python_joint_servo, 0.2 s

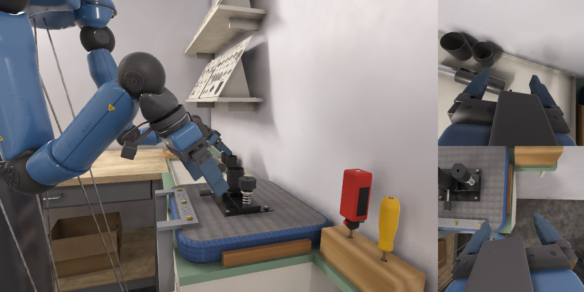R joints 19 2 129 22 -106 -33, 483 -265 219, 47 23 -85, 44 -90 0, 94. L joints 37 8 95 12 -58 -17, 557 524 123, 68 29 -67, 38 -92 -1, 88. Torso joints 804. Base. Camera 491 -733 368, 3 98 -17, 100 -3 1
right.servo_j([0.326, 0.037, 2.257, 0.392, -1.856, -0.584])
right.gripper.move(0.094)
left.servo_j([0.644, 0.145, 1.666, 0.209, -1.004, -0.296])
left.gripper.move(0.088)
torso.move(0.804)
base.move(0.000, 0.000, 0.000)

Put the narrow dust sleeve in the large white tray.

right.servo_j([0.326, 0.037, 2.257, 0.393, -1.856, -0.584])
left.servo_j([0.562, 0.058, 1.782, 0.177, -1.053, -0.262])
